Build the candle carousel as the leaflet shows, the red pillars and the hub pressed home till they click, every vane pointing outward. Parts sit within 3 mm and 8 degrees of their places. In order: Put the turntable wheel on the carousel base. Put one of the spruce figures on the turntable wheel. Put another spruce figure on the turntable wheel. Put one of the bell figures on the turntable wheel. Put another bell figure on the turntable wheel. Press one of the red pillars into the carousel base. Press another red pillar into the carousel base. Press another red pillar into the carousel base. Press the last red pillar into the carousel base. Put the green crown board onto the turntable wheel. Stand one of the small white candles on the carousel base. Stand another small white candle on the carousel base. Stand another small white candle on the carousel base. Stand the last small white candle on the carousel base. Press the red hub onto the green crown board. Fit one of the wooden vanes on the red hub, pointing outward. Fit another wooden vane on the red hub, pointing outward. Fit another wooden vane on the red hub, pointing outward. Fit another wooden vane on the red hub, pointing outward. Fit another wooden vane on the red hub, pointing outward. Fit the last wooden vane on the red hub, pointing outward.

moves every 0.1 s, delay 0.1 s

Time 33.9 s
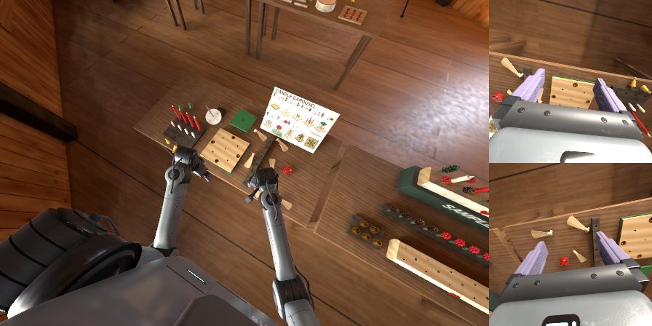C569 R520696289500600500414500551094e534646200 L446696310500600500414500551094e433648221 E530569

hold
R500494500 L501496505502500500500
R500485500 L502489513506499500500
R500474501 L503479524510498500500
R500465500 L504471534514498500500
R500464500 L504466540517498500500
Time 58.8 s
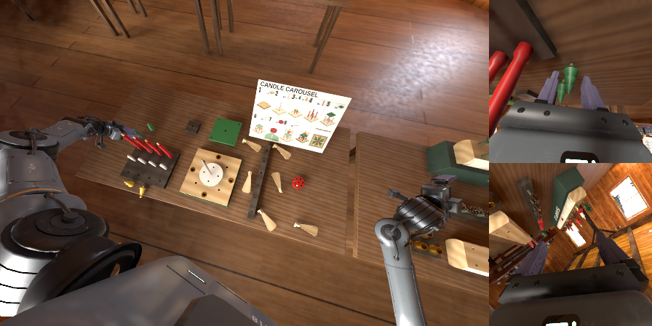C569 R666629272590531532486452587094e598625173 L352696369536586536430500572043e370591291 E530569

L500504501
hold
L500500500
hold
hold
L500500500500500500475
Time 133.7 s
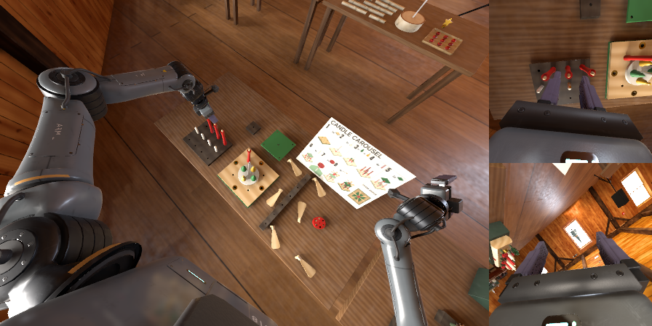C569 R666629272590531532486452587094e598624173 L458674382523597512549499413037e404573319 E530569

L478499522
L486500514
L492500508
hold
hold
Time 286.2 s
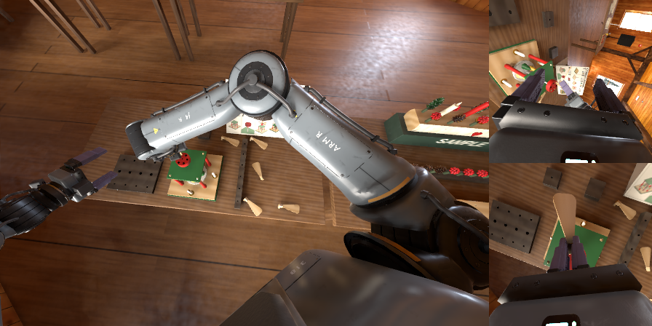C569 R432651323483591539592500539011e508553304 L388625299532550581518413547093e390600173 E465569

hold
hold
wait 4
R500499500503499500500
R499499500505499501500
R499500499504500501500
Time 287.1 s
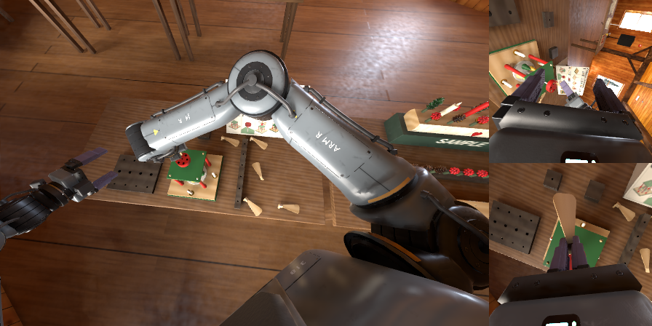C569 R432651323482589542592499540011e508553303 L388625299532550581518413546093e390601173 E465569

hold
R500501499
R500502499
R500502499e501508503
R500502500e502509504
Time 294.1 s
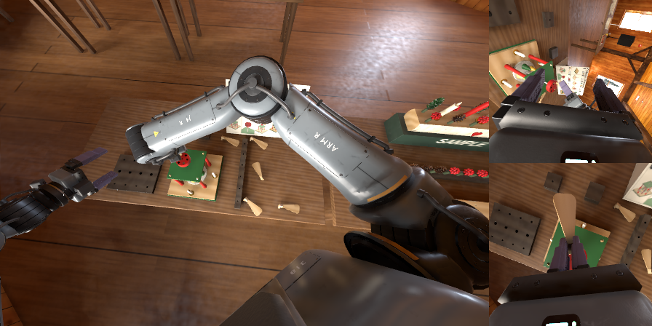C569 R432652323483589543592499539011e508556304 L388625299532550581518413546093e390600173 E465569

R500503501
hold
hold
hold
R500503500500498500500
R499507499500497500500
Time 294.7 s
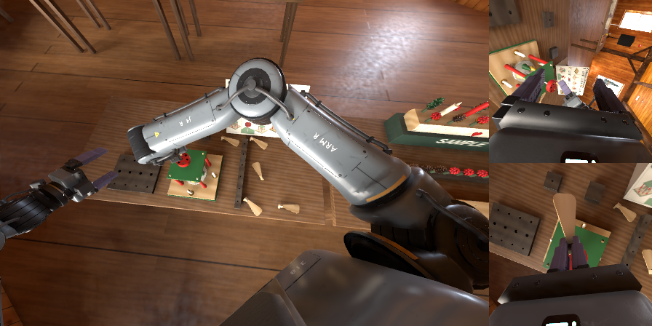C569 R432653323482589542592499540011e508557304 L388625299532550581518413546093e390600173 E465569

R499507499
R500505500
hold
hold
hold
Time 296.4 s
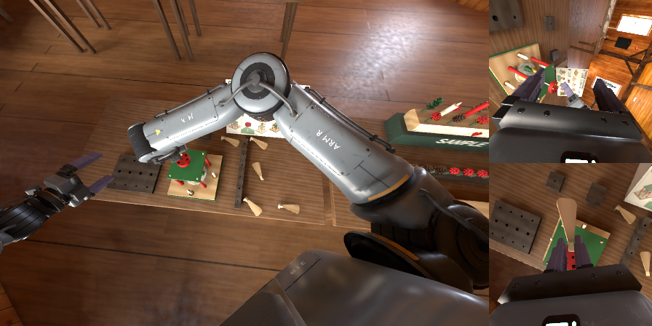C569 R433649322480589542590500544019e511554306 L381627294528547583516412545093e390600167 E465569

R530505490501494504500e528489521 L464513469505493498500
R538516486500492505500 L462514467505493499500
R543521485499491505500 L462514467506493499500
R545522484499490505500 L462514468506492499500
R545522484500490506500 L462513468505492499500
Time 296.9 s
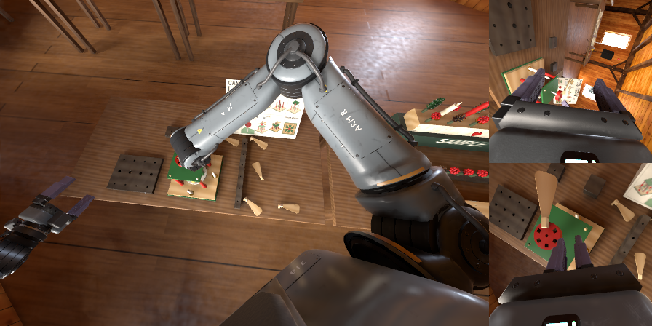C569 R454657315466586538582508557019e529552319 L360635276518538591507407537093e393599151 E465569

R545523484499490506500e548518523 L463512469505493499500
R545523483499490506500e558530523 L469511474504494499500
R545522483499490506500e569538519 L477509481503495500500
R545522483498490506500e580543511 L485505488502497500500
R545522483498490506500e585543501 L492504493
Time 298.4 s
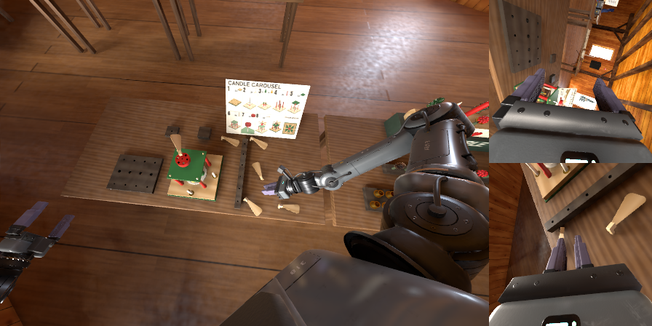C569 R532694285428569497531536588019e625586304 L344640263509531595503405531093e394599146 E465569

R546522482497490505500
R546521482496490505500
R546521482496490504500
R544521483496491504500
R538518485496492503500e503509493
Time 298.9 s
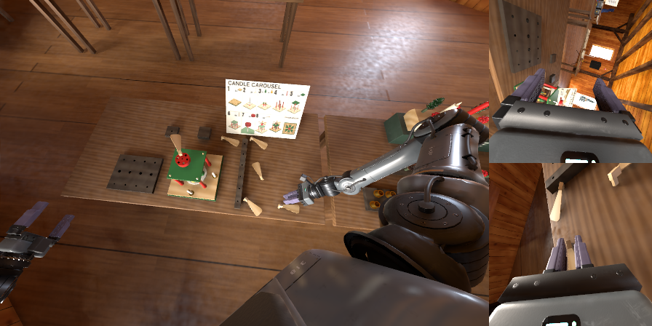C569 R555705276424563481513544589019e628587300 L344640263509531595503405531093e394599146 E465569

R529513488497494502500e504508492
R520509493499497501500
R510505497500499501500
hold
R500501500
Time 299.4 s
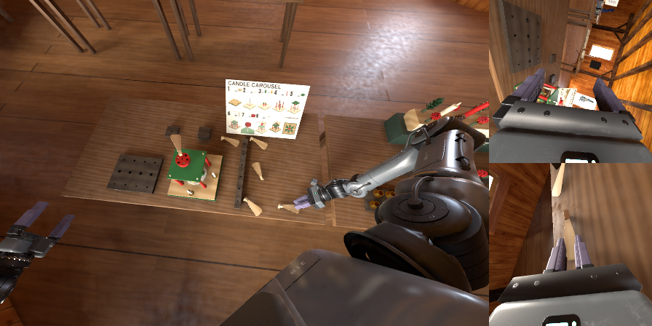C569 R565709272424560475507546588019e629590298 L344640263509531595503405531093e394599146 E465569

hold
R500500500
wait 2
R491499501499500500500
R480497503498500500500
R469496504497500500500
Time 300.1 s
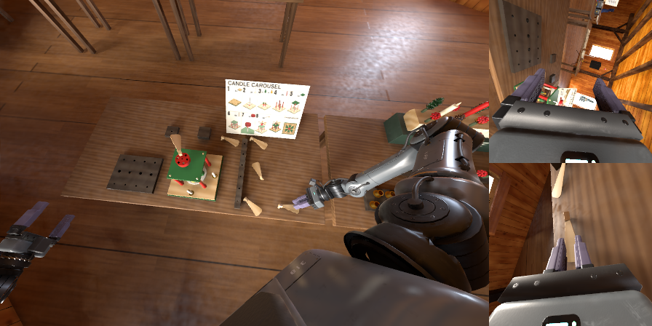C569 R561709273424560474507547588019e628591299 L344640263509531595503405531093e394599146 E465569

R465496504497501500500
R469500502498501500500
R478504498498500500500
R487506498
R494505498
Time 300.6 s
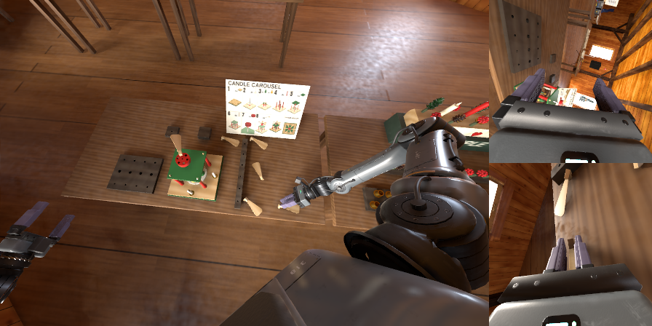C569 R546710274424558472507551586019e623595301 L344640263509531595503405531093e394599146 E465569

R499503498
R500501499
hold
hold
hold
R500500500500500500481
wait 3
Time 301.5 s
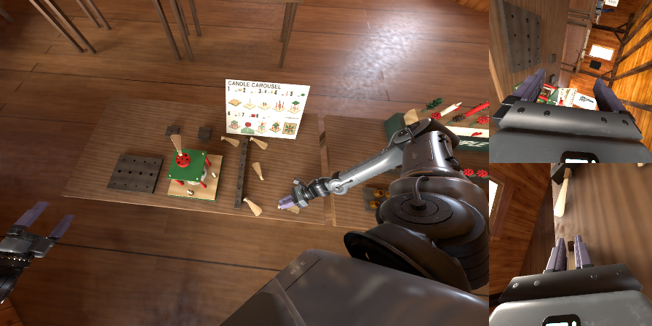C569 R546710273424558472508551586019e623596301 L344640263509531595503405531093e394599146 E465569

hold
hold
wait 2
R500490500
R498480501501499500500
R489474505502496499500
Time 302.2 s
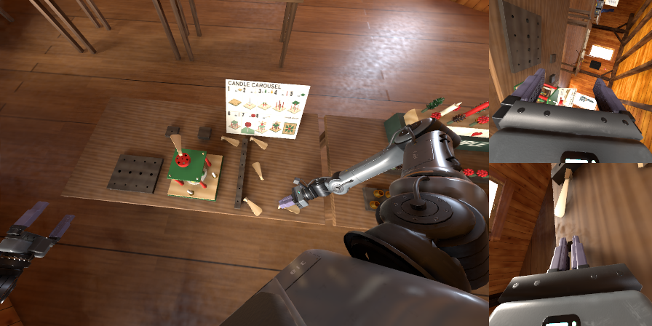C569 R546707273424559472507551586011e625593301 L344640263509531595503405531093e394599146 E465569

R477471509504492498500
R467473513505489498500
R461476516505488498500
R459478516505488498500
R458478517506489498500
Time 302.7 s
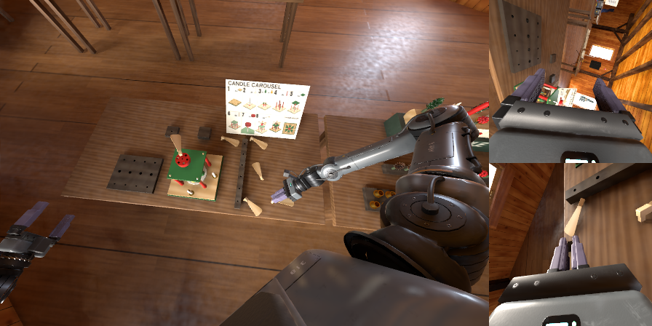C569 R530693280431564465494543590011e622586306 L344640263509531595503405531093e394599146 E465569

R458478517506489498500e476498520
R459478517506489498500e471497522
R459477517506489499500
R459478517506488499500
R458478517506488499500
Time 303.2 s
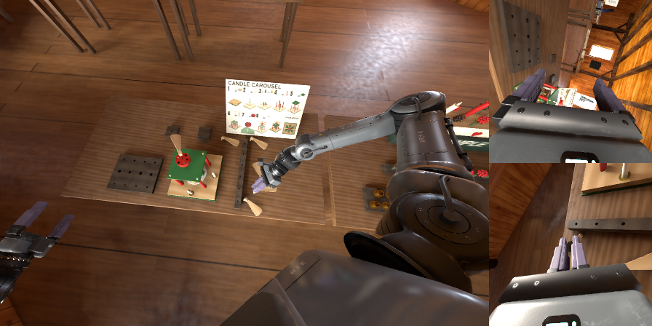C569 R507680289441570459475533591011e606585317 L344640263509531595503405531093e394599146 E465569

R458478517506489500500
R459478517506489500500
R459478517506489500500
R458477518506489501500
R458477517506489501500
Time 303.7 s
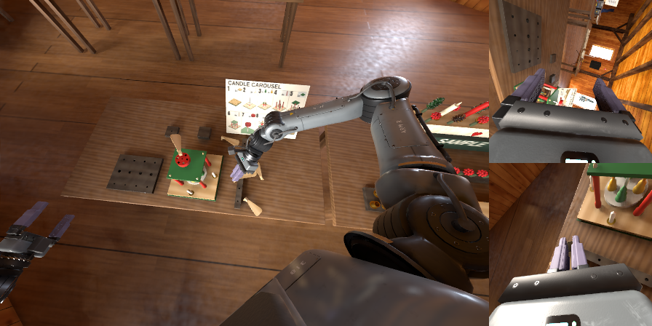C569 R484668299451575456456523587011e584581326 L344640263509531595503405531093e394599146 E465569

R458478517506489501500
R458478517506489501500e452481505
R459478517506489502500
R459477518506489502500
R459478518506489502500
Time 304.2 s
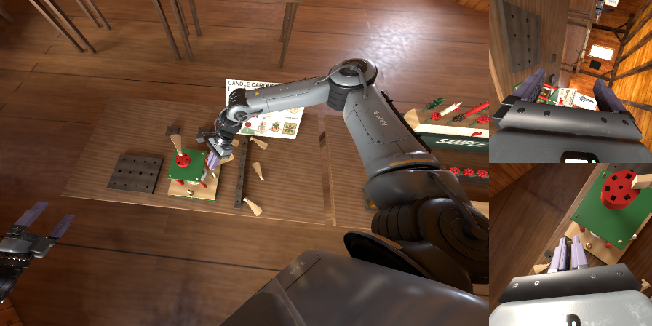C569 R461656309459579455438512577011e558572328 L344640263509531595503405531093e394599146 E465569

R459478517506489502500
R461480516506490502500
R465484514505491502500
R475495511504493502500
R484506507503495502500
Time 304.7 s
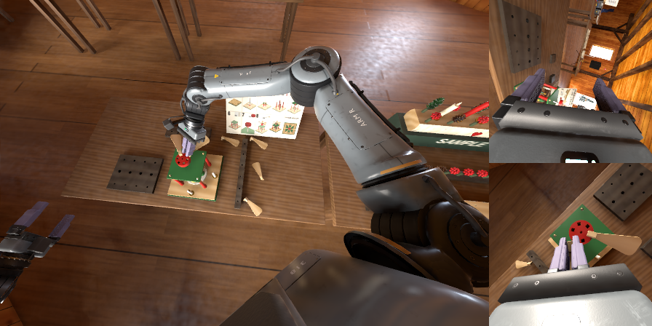C569 R440646318465582455423501563011e533564322 L344640263509531595503405531093e394599146 E465569

R493510503501497501500
R498509501
hold
R500502500
hold
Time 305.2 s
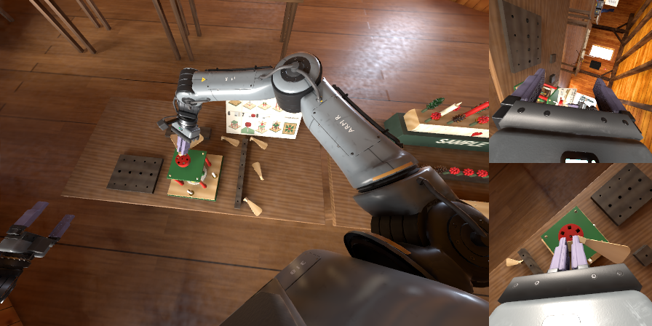C569 R438649319465582455421500561011e529566320 L344640263509531595503405531093e394599146 E465569

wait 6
R501502500
R501505500
R501505500
R500504500
R500504500
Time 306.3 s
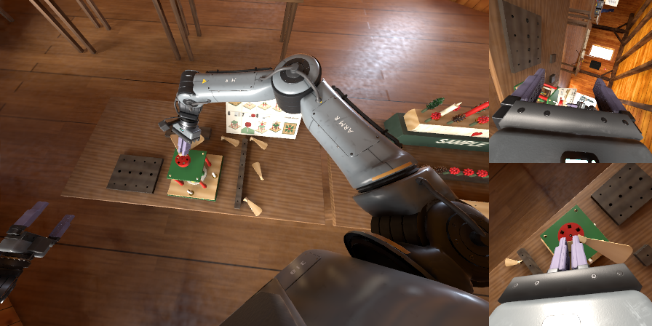C569 R438651319465582455421500561011e529567320 L344640263509531595503405531093e394599146 E465569

R500504499
R500503500
hold
hold
hold
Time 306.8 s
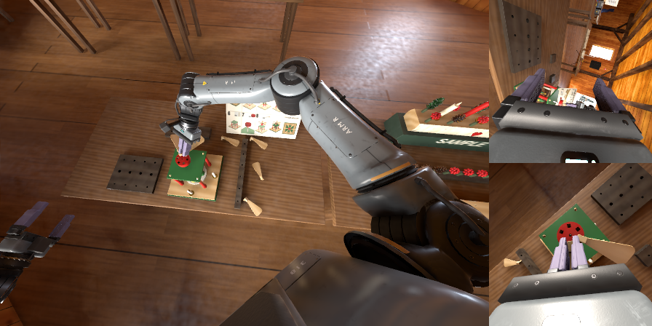C569 R438652319465582455421500561011e529568320 L344640263509531595503405531093e394599146 E465569

R500503500
R500506500
R500506500
R500504500
R500503500
hold
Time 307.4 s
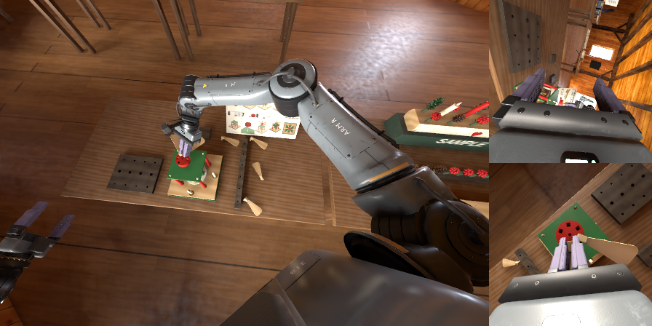C569 R438655319465582455421500561011e528569319 L344640263509531595503405531093e394599146 E465569

hold
R501501499500500499510
R501501500500500499508
R500500500
hold
hold
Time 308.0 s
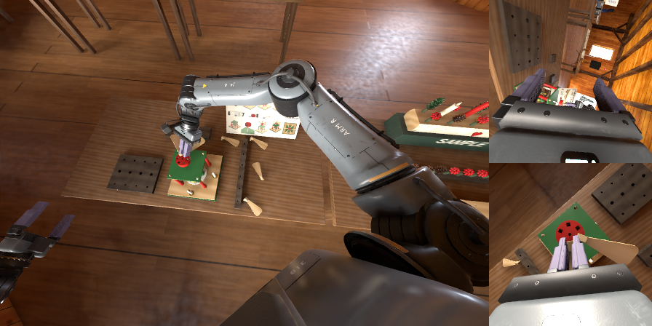C569 R438655319466582455421501561019e528569319 L344640263509531595503405531093e394599146 E465569

hold
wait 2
R500490500
R502481499500501500500
R506482496499505500500
R512491491497508499500
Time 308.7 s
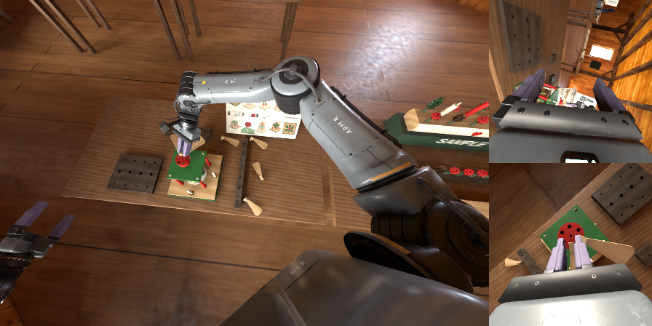C569 R439649318464582456423501564019e532566321 L344640263509531595503405531093e394599146 E465569

R519503486496512499500
R524514482496515498500
R527519480495516498500
R528519480494517499500
R529520480494518500500
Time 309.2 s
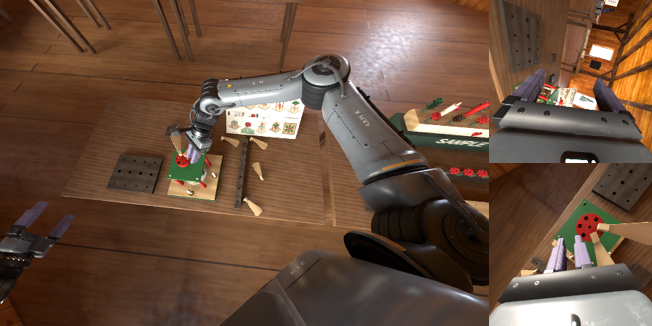C569 R450654310456580460441508580019e555575327 L344640263509531595503405531093e394599146 E465569

R529520479495518500500
R528521479495518500500
R528520480494517500500
R529520480494517501500
R529520480494518501500
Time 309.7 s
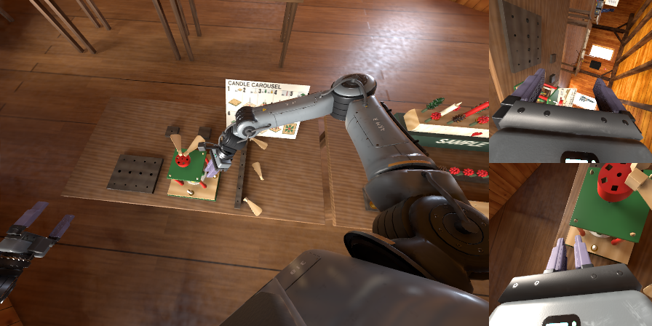C569 R466665298444576469472517594019e578587326 L344640263509531595503405531093e394599146 E465569

R529521479494518501500
R528520480495517502500
R528520480495517502500
R529520481495518502500e531513485
R529520481495518503500
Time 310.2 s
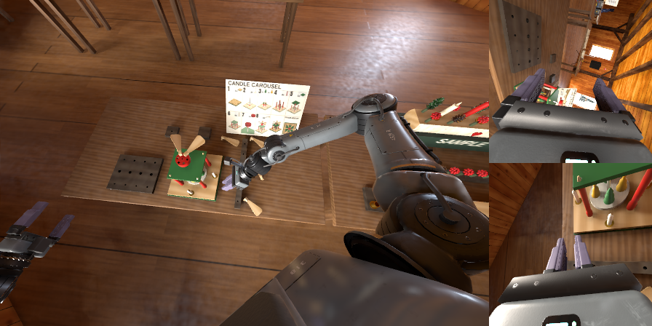C569 R482676287433572482504527596019e597595318 L344640263509531595503405531093e394599146 E465569

R529520481496518504500
R529521480496518504500
R529520480496518504500
R529520481496518504500
R529520482497518504500
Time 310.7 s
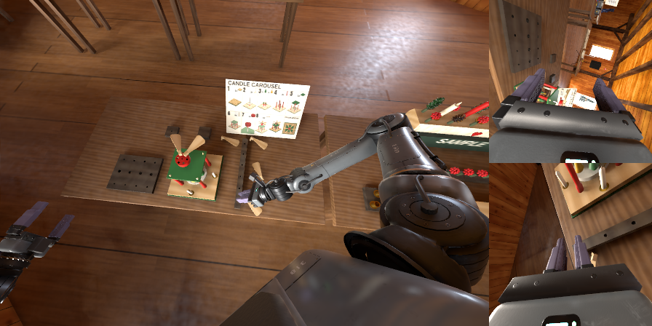C569 R498687276426567501534536587019e610605306 L344640263509531595503405531093e394599146 E465569

R528521483497518505500
R526522484497517505500
R518522489499514504500e498524480
R510520494499511503500
R504515498499507502500
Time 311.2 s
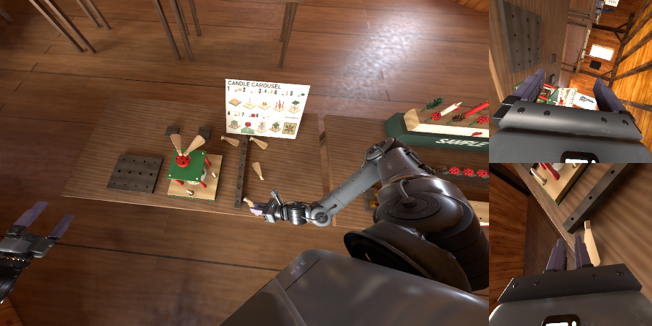C569 R512701268424561522556544570019e612617294 L344640263509531595503405531093e394599146 E465569

R502510500500503501500
R500505501
hold
hold
hold
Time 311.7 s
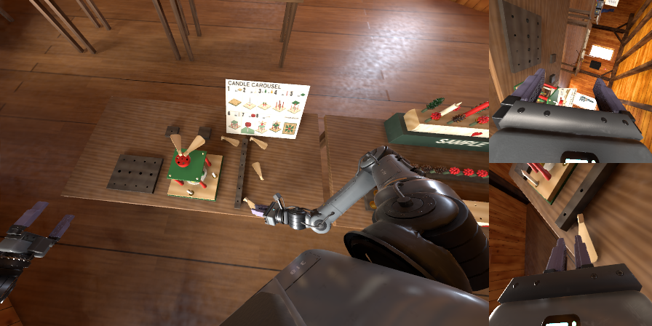C569 R512703268424561524557545568019e611619293 L344640263509531595503405531093e394599146 E465569

hold
R496502508
R491505517499499501500
R487507526498499502500
R485509529498499502500
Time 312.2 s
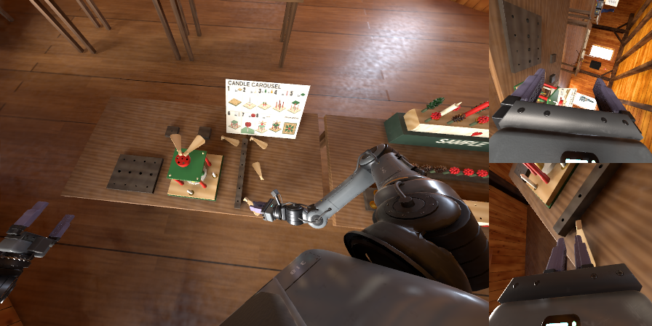C569 R508706276423560522556547568019e610618295 L344640263509531595503405531093e394599146 E465569

R485510523498499502500
R487510514
R491509506499499500500
R494506501
hold
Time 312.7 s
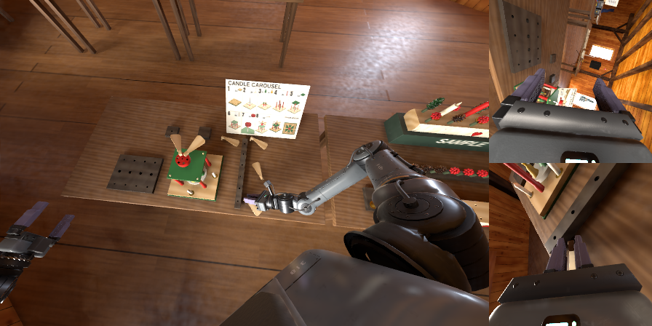C569 R502710282422559520554549568019e605619297 L344640263509531595503405531093e394599146 E465569

R500501500
hold
hold
hold
R500500500500500500481
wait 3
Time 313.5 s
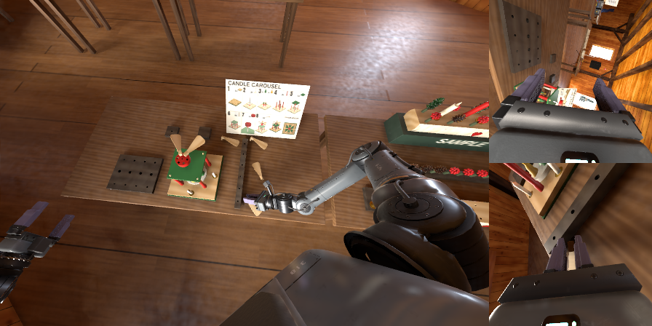C569 R502710282422559520554549568011e605619297 L344640263509531595503405531093e394599146 E465569

hold
hold
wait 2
R500490500
R502481499
R510478498501502498500
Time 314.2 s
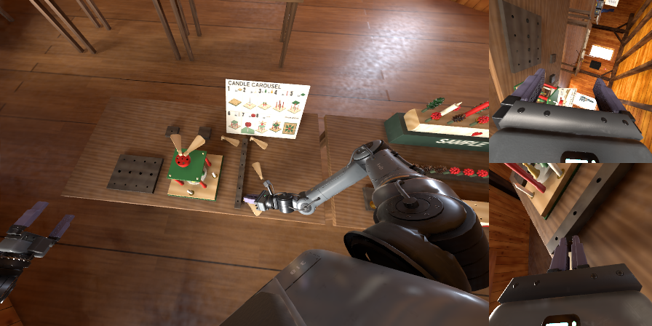C569 R503706282422559520554549568011e607617298 L344640263509531595503405531093e394599146 E465569

R518477497502503497500e514486503
R517472498502504496500
R508467503502505495500
R489467508503506494500
R472469513503506494500
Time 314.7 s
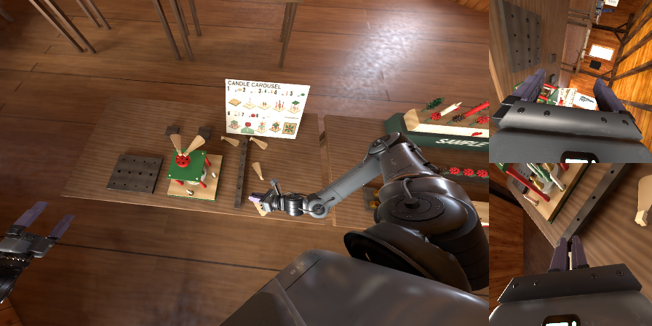C569 R507690282430565529564541565011e613610300 L344640263509531595503405531093e394599146 E465569

R461471515502506494500
R459473516502506493500
R458473516503506492500
R458474516502506492500
R460475515502505493500
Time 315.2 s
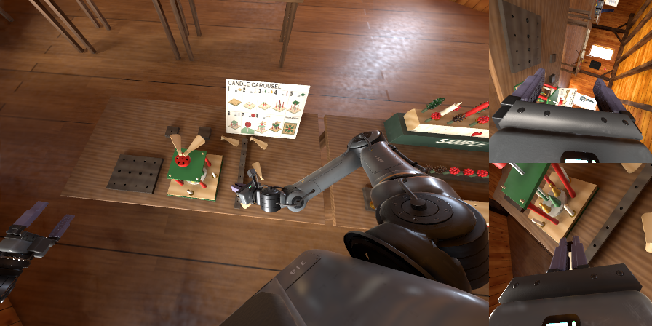C569 R485675291443572539576529558011e596616305 L344640263509531595503405531093e394599146 E465569

R463476515502505494500
R465477513501506494500
R466477513501506493500
R464476515502506493500
R461474518502506493500
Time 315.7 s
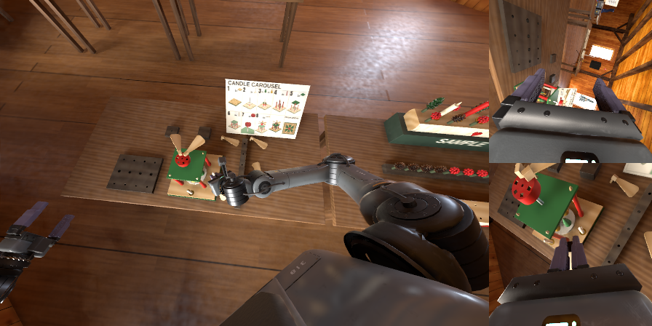C569 R465662299457577546585517550011e576636290 L344640262509531595503405531093e394599146 E465569

R459472518501506493500
R459472516501506493500
R460473515501506493500
R463475515501505493500
R469483512501504494500
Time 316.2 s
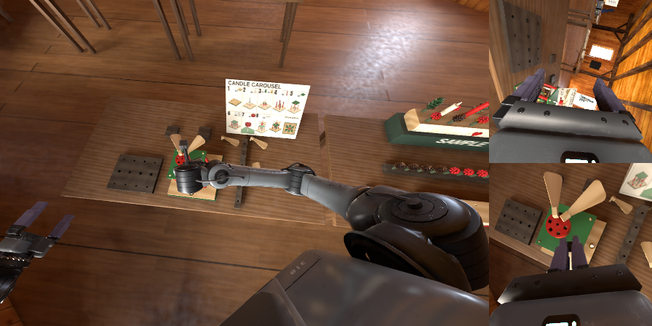C569 R441647309475582551591503540011e542634285 L344640263509531595503405531093e394599146 E465569

R478496508501504496500
R488506505500503498500
R495509502500501499500
R499507501
hold
